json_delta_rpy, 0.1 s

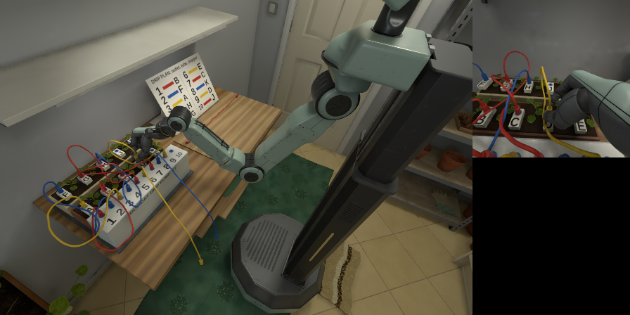R 667 275 938, 13 48 -87, 97 -26 0, 0, tips 20 42 148, 24 68 150, 8 54 76, -13 52 68. Base. Camera 80 674 1613, 27 -64 -72, -88 -46 9

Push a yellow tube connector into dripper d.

{}
